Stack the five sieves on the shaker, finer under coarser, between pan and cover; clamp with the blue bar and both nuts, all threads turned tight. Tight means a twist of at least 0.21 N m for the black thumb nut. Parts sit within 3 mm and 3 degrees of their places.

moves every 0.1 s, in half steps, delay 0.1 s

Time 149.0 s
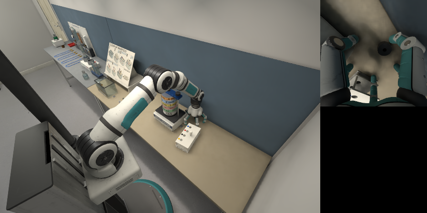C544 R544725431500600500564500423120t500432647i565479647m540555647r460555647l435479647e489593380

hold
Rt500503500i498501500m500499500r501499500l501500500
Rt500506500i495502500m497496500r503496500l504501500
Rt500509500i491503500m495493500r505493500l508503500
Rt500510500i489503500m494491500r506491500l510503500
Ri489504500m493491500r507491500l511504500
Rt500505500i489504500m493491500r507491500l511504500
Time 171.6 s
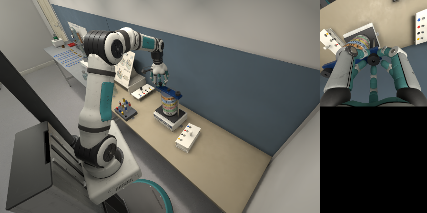C544 R487653457500600500543500590040t500472646i526492646m516523647r483523647l474492646e449553370

R498496496500394500500
R498498496500394500500
R499498498500394500500
R501498497500396500500
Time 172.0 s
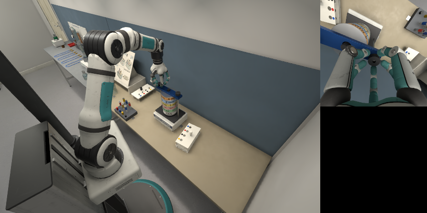C544 R487653457500600500467500594040t500472646i526492646m516523647r483523647l474492646e449553370

R500498496500396500500
R498498496500394500500
R498496496500394500500
R499496498500394500500
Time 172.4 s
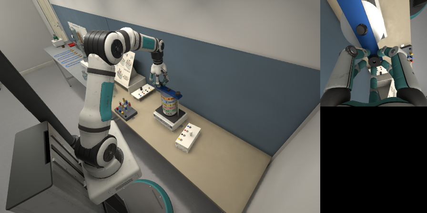C544 R487653457500600500406500535040t500472646i526492646m516523647r483523647l474492646e449553370

R499498498500394500500
R498498496500396500500
R500498496500396500500
R500498496500394500500
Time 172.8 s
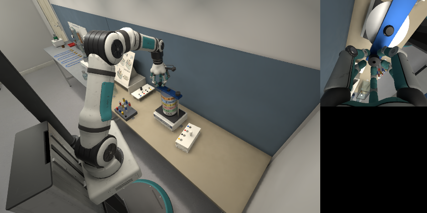C544 R487653457500600500405500468040t500472646i526492646m516523647r483523647l474492646e449553370

R501498497500402500500
R499498498500438500500
hold
R498498496500496500500
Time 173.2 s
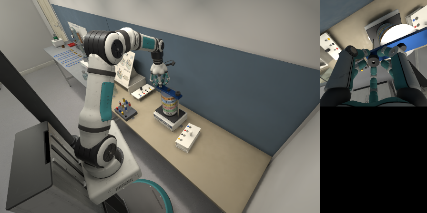C544 R487653457500600500444500417040t500472646i526492646m516523647r483523647l474492646e449553370

hold
hold
Rt500501500i499500500m499499500r502498499l501500500
R498496496500504500500t500505500i496501500m497496500r504495499l504501500
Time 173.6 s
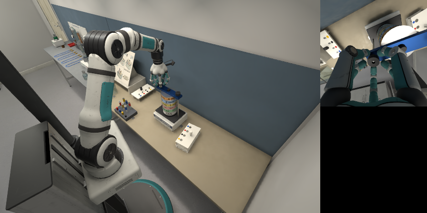C544 R487653457500600499446500416040t500472646i526492646m516523647r483523647l474492646e449553370

R500496496500512500500t500508500i493502500m495493500r506492499l508502500
R501498497502526499500t500505500i491503500r503496500l509503500
R499498498502558499500t500505500i496501500r501498500l504502500
R499498498500590500500t500499500m500500499r499500500l499500500
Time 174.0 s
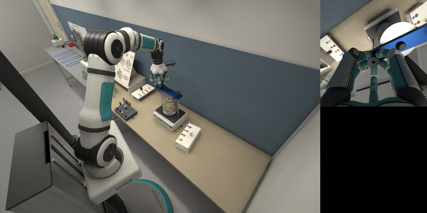C544 R487653457500600500428500431029t500478647i521493647m513518647r487520647l478493648e449553370

R501500497500604500500t500505497i494502496m495494496r504492496l507502496
R501500497500608500500t500509495i487505493m490488492r508486492l515504492
R499498498502608499500t500513493i483506490m487484489r512482489l519506489
R499496498502608499500t500512494l518506490
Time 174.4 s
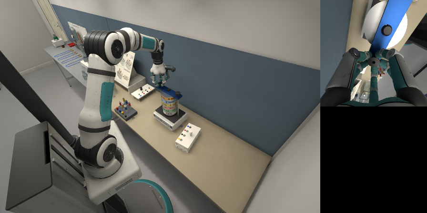C544 R487653457500600499400500492027t500480646i520493646m513517646r488519647l480494646e449553370

R499496498500608500500r510483490
R501496497500608500500m488485490
R501496497500608500500
R502496499502608499500l516506491
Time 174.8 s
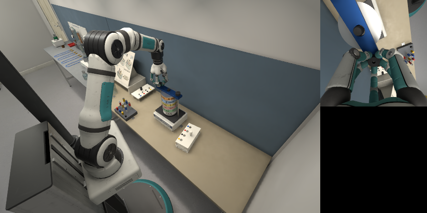C544 R487653457500600499432500573026t500480646i519493646m513517646r489519646l480494646e449553370

R502496499502608499500
R502496499500608500500
R502496499500608500500
R502496499499608498500
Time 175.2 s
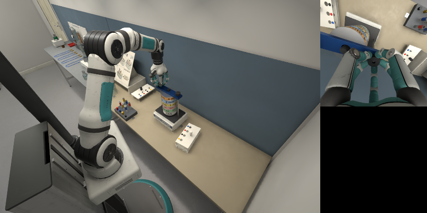C544 R487653457499600500494500600026t500480646i519493646m514516646r489518646l480494646e449553370

R502496499501606497500
R502496499502606499500
R504496498502608499500i484508491r509484491
R504496498500608500500
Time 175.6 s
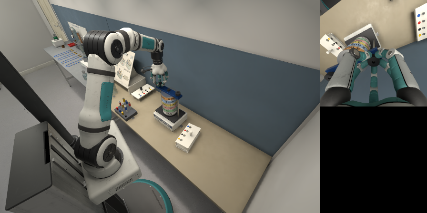C544 R487653457500600500567500574026t500480646i519492646m513516646r489518646l480493646e449553370

R503496496500608500500
R503496496500608500500
R503496496501608497500
R503496496501608497500
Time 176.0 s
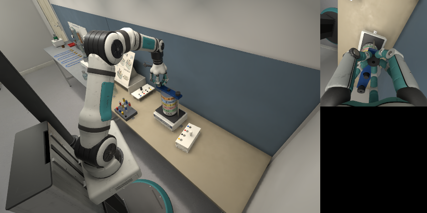C544 R487653457500600500600500494026t500479646i519493646m513516646r488518646l480493646e449553370

R503496496500608500500
R503496496500608500500
R503496496500608500500
R503496496499608498500
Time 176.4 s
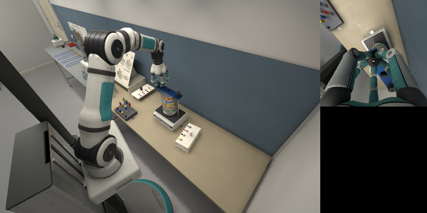C544 R487653457499600500565500424026t500480646i519493646m513516646r488518647l480493646e449553370

R503496496499608498500
R500496496501608497500
R500496496502608499500
R500496496500580500500
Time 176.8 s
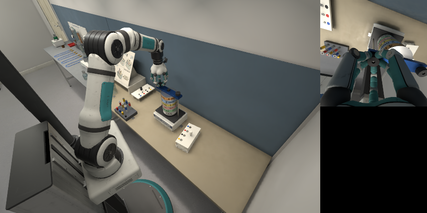C544 R487653457500600500501500400026t500480646i519493646m513516646r488518647l480493646e449553370

R501496497500536500500r510484490l517508491
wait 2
Rt500509496i489505494m492489494r508488493l512506493
Rt500502499i497501498m498497498r502496498l504502498
R500496496500498500500t500499500i501500500m501500500r500501500l499500500
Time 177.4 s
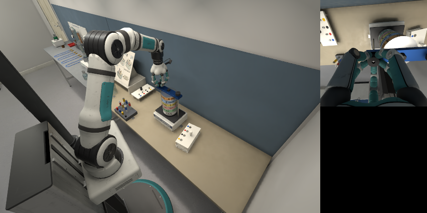C544 R487653457500600500475500403026t500480646i519493646m513517646r488518647l480493647e449553370

R500498496500496500500
R500498496500490500500t500499500i501500500m500500499r500500499
R498498496500476500500m500501500r500500499l500500499
R498498496500442500500t500497500i503499500m502503500r498502500l497499500
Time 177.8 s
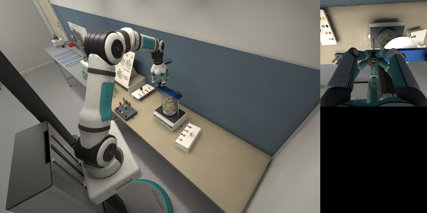C544 R487653457500600500479500402030t500478646i521493646m514518647r487520647l478492647e449553370

R499498498500410500500t500494500i505499500m503505500r497504500l495499499
R501498497500396500500m503504500r497503500l495499499
R498498496500394500500t500497500l497500500
R498498496500392500500l499500500
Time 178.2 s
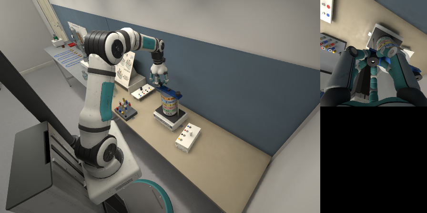C544 R488653457500600499535499406039t500473646i524492646m516522646r484522647l474491646e449553370

R498496496501392502500
R501496497501392502500i501500500
R501498497500394500500
R499498498500394500500
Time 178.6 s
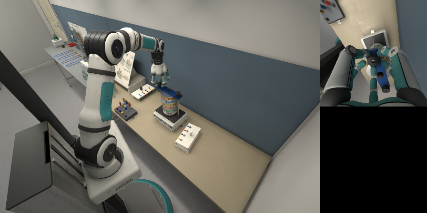C544 R487653457500600500592500460041t500472646i526492646m517523647r483523647l473491646e449553370

R498498496500392500500
R498498496501392502500
R498498496501392502500
R501498497500392500500
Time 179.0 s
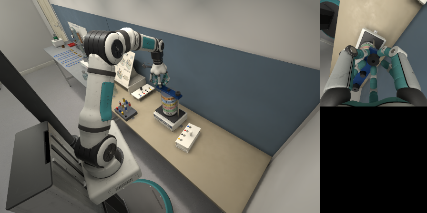C544 R487653457500600500593500537041t500472646i526492646m517523647r483523647l473491646e449553370

R501498497500394500500
R498498496500394500500
R498498496500392500500
R498496496500392500500
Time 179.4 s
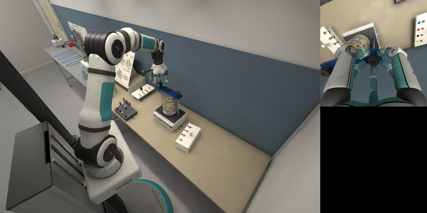C544 R487653457500600499538501592041t500472646i526492646m517523647r483523647l473491646e449553370

R499496498500392500500
R499498498501392502500
R500498496501394502500
R500498496500394500500
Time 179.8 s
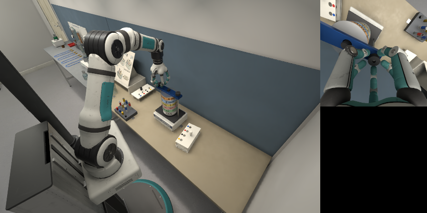C544 R487653457500600500460500592041t500472646i526492646m517523647r483523647l473491646e449553370

R498498496502392499500
R499498498500392500500
R500496496500392500500
R498498496500392500500
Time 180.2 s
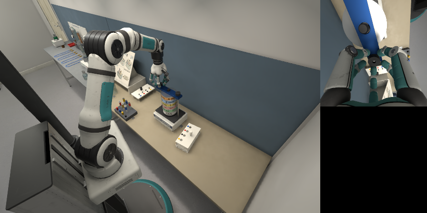C544 R487653457500600499404500526041t500472646i526492646m517523647r483523647l473491646e449553370

R498498496500394500500
R499498498500394500500
R501498497500392500500
R500498496501392502500
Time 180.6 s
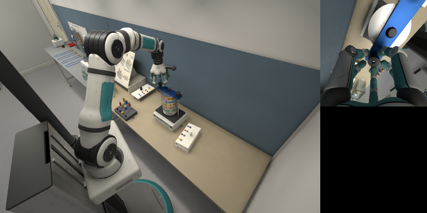C544 R487653457500600499409500459041t500472646i526492646m517523647r483523647l473491646e449553370

R498498496501420502500
R499496498502464499500
hold
R500498496500500500500
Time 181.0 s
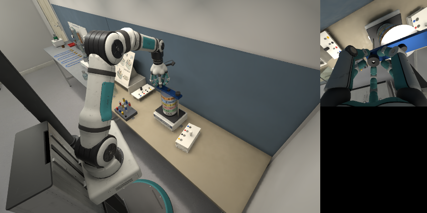C544 R487653457500600500445500416041t500472646i526492646m517523647r483523647l473491646e449553370

hold
hold
Rt500504500i497501500m498497500r502497500l503501500
Rt500507500i494502500m496494500r504494500l506502500
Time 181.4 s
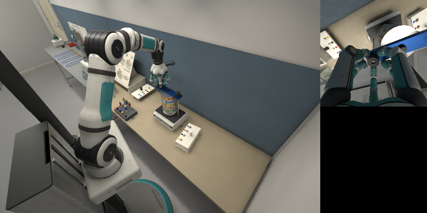C544 R488653457500600500445500416041t500472646i526492646m517523647r483523647l473491646e449553370

R498496496500508500500t500510500i491503500m494492500r506491500l509503500
R498496496500518500500t500505500i496501500m497496500r503495500l507502500
R499498498502544499500t500501500i495501500m498498500r500500499l500500499
R499498498502578499500t500504498i496501498m496496497r504494497l505501497
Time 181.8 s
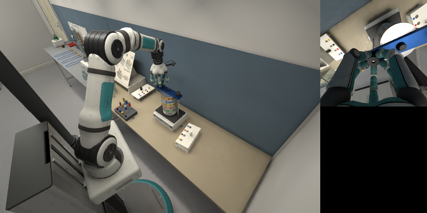C544 R487653457500600500432500427029t500479647i521493647m514518648r487519648l478493647e449553370

R501498497500600500500t500509495i489504494m491490493r508488493l511503494
R499498498500608500500t500513493i484506490m487484489r512482489l518505491
R499498498500608500500t500514493i483506490m487484489r512481489l518506491
R499498498500608500500t500513494r511481489
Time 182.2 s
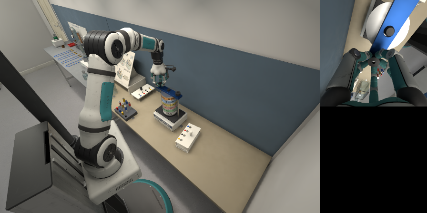C544 R487653457500600500401500484027t500480646i519493646m513517647r488519647l480493646e449553370

R499496498500608500500i484507490r510482489
R499496498502608499500l516506491
R502498499502608499500
R502498499500608500500
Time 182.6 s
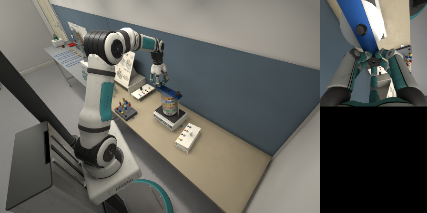C544 R487653457500600500420500560026t500480647i519493646m513517647r488518647l480493646e449553370

R502496499500608500500
R502496499500608500500
R502498499500608500500t500513493i484508490r509481489l515506492
R502498499500608500500
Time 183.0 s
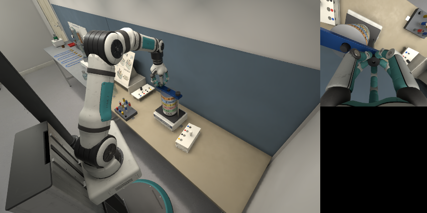C544 R487653457500600500487500599026t500480647i519493646m513517647r488518647l480493646e449553370

R502496499499608498500
R502496499501608497500
R504498498502606499500
R504498498502606499500i484509490m487485489
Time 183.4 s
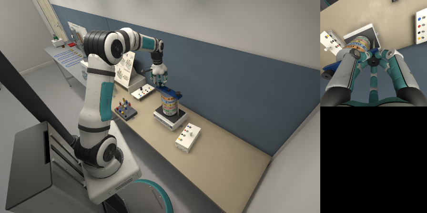C544 R487653457500600500562500579026t500480647i519493646m513517647r488518647l480493646e449553370

R504498498500608500500
R503498496500608500500
R503498496500608500500
R503496496502608499500
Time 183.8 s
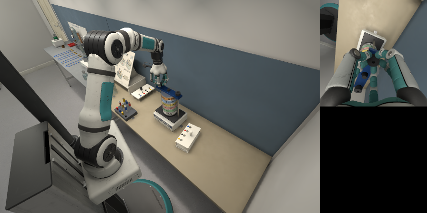C544 R487653457500600500599500511026t500480647i519493646m513517646r488517647l480492646e449553370

R503496496501608497500
R503498496499608498500l515508492
R503498496500608500500
R502496495502608499500
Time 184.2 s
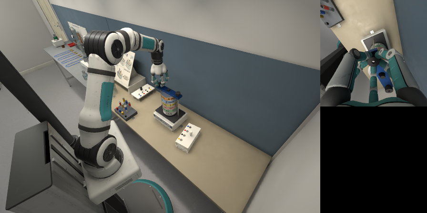C544 R487654457500600499577500436026t500480647i519494646m512517646r487518647l480493646e449553370

R502496495502608499500
R500498496500608500500
R500498496499608498500
R500498496499594498500
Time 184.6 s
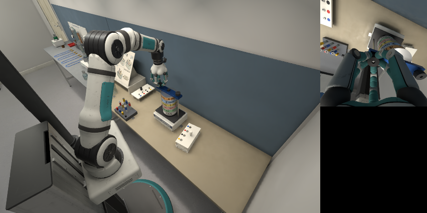C544 R487654457499600500508500400026t500480647i519494646m512517646r487518647l480493646e449553370

R500496496500554500500i485509491r510482489l516509491
R500496496500518500500
hold
hold
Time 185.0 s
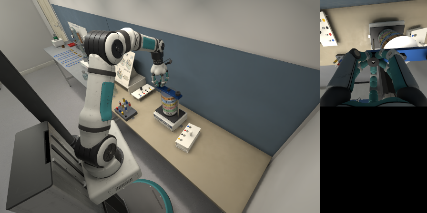C544 R487654457500600500474500403026t500480646i519494646m512517646r487518647l479493646e449553370

Rt500509496i490506495m492489494r507488494l510506495
Rt500502499i498501499m498497499r502497499l503501499
R500498496500498500500t500499500i501500500m500501500r500501500l499500500
R500498496500496500500
R498498496500488500500t500499499i501500499m500501499r500500499
R498498496500476500500m501501499r500501499l499500499
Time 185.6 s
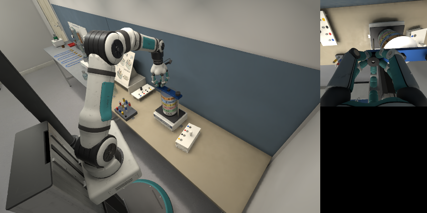C544 R487653457500600500476500403030t500478647i520493646m513518647r486519648l478492647e449553370

R499498498500444500500t500497499i503499499m502503499r498503499l497500499
R499498498500412500500t500494500i506498500m504504500r496505499l494499499
R498498496502398499500t500493500m503503500r497503500l495499500
R498498496502396499500t500496500i504499501r499502500l498500500
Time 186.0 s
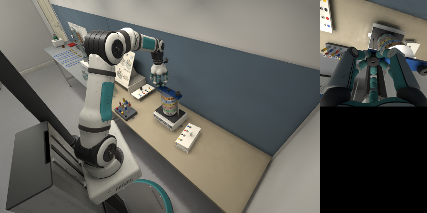C544 R487653457500600499515499401035t500475646i523493645m515521646r485521646l475492646e449553370

R500496496500394500500t500499500l500500501
R501498497500394500500
R501498497500394500500r500499500
R498498496500394500500
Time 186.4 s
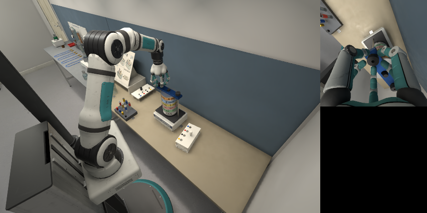C544 R487653457500600500580500440041t500471646i527492646m516522646r483523647l473491647e449553370

R498498496500394500500
R498498496500396500500
R499498498500396500500
R499496498500394500500
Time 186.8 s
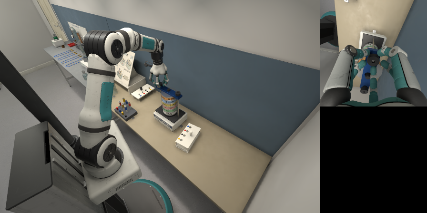C544 R487654457500600500599500514040t500471646i527492646m516522646r483522647l473491647e449553370

R501496497500394500500
R500498496500394500500
R498498496498396501500
R498498496500396500500
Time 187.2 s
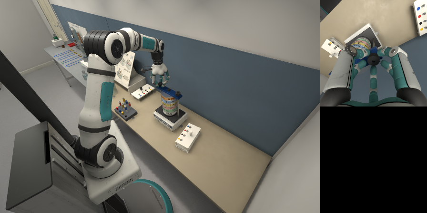C544 R487653457500600500560500580040t500471646i527492646m516522646r483522646l473491647e449553370

R499498498500394500500
R500498496500394500500
R498498496500394500500
R499496498500394500500
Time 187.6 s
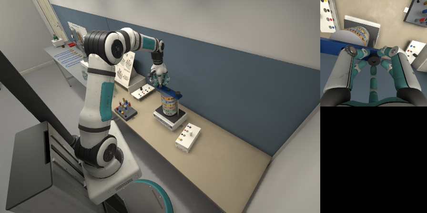C544 R487654457500600500486500599040t500471646i527492646m516522646r483522646l473491647e449553370

R499496498500396500500
R500498496500396500500
R500498496500394500500
R499498498500394500500
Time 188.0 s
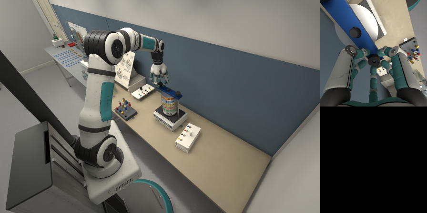C544 R487653457500600500421500561040t500471646i527492646m516522646r483522646l473491647e449553370

R499498498500394500500
R498498496500394500500
R500498496500396500500
R498498496500396500500
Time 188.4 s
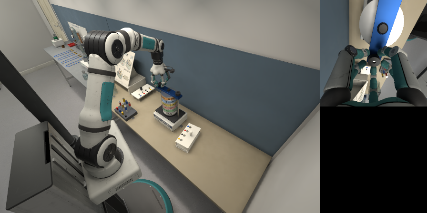C544 R487654457500600499401500487040t500471646i527492646m516522646r483522646l473491647e449553370

R499498498501394502500
R499498498501402502500
R500498496500438500500
hold
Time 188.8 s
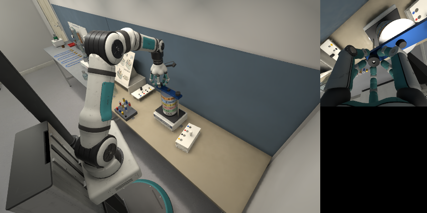C544 R487654457500600500437499422040t500471646i527492646m516522646r483522646l473491647e449553370

R498496496502496499500
hold
hold
Rt500501500i499500500m499499500r501499500l502501500
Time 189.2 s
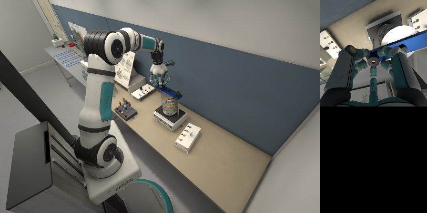C544 R487653457500600500446500416040t500471646i527492646m516522646r483522646l473491647e449553370

R501498497500504500500t500504500i496501500m497496500r503496500l506502500
R501498497500512500500t500508500i492502500m495494500r505493500l509503500
R500498496500526500500t500510500i490503500m494492500r503496500l506502499
R498498496500558500500t500504500i495501500m497496500r501500500l503501499
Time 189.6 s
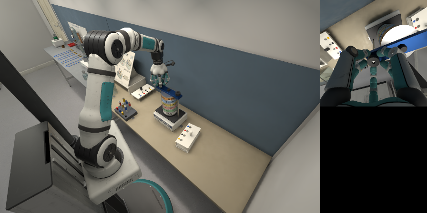C544 R487654457500600500442500418033t500475646i524492647m514520646r485520647l477493647e449553370

R499498498500590500500t500499500i495502500m500501500l501500499
R499498498500604500500t500506496i491503495m493492494r507489494l513504494
R499498498500606500500t500514493i481506489m487483488r513481489l522507488
R499498498502606499500t500519490i475509482m482477482r517475483l529509482
